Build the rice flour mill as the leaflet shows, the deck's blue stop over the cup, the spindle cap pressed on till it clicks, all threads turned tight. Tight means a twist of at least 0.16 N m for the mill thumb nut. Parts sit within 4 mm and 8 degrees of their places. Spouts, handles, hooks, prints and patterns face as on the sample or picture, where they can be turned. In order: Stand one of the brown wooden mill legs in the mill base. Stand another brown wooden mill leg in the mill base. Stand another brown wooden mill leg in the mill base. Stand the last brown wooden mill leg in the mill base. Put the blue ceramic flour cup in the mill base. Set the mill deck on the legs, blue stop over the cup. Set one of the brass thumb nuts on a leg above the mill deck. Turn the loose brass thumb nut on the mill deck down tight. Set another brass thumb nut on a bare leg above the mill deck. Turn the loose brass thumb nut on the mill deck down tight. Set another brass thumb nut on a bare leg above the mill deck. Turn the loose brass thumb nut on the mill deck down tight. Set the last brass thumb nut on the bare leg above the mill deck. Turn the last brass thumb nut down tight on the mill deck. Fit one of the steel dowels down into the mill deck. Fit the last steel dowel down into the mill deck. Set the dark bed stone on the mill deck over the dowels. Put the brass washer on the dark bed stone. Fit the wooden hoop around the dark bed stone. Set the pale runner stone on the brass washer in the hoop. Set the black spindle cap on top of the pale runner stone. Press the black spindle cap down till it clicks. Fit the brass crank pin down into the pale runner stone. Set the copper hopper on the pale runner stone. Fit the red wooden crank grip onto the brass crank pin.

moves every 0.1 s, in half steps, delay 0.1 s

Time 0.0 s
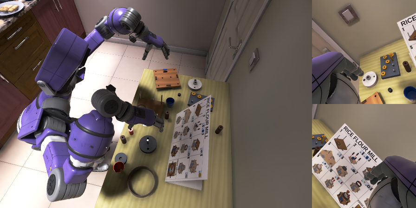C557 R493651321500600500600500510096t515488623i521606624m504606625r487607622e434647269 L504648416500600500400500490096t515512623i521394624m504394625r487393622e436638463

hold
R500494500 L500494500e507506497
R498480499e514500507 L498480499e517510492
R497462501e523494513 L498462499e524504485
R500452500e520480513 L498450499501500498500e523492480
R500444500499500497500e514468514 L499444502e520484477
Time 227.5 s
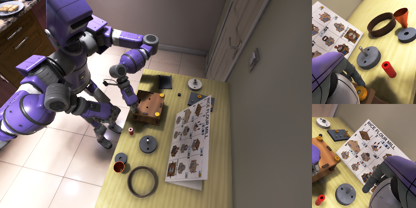C557 R452658331500600500599500512028t515517624i515576625m506544574r490540566e363640308 L468705375500600499442501581028t515481625i515420625m507456574r490460566e496662459

L485500512i501515499
L488502514i501517498
L494502516i501515498
L499500516
L501500513i499496501
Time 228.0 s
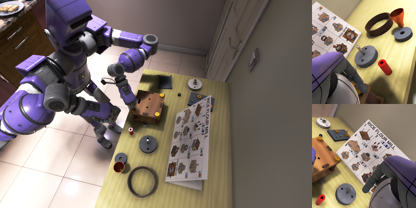C557 R452658331500600500599500512028t515517624i515576625m506544574r490540566e363640308 L465705378500600499442501582020t515481625i516436624m507456574r490460566e496662459

L502500511i498491501
L502500511i499491501
L507500512i499491501
L511500509i499492501
L512502508i498492501
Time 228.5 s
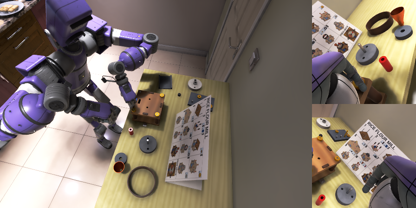C557 R452658331500600500599500512028t515517624i515576625m506544574r490540566e363640308 L466705381500600499442501582023t515481625i516430625m507456574r490460566e496662463

L514502507
L517502507i498491500
L518502505
L519504503i497489500
L518504498i497489501e500492507
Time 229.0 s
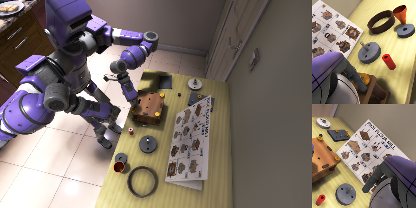C557 R452658331500600500599500512028t515517624i515576625m506544574r490540566e363640308 L468705383500600499442501582023t515481625i515429625m507456574r490460566e496662466

L516502494i498489501
L514502493i499488501
L514502490i499487501
L511502488i500490500
L509502487
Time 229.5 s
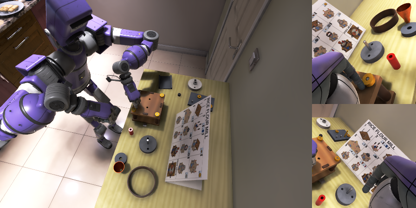C557 R452658331500600500599500512028t515517624i515576625m506544574r490540566e363640308 L472705382500600500442500581025t515481625i514425625m507456574r490460566e496661467

L506502484
L500500486i501500500
L498500489i501507500
L498500489i501508500
L495500489i501508500
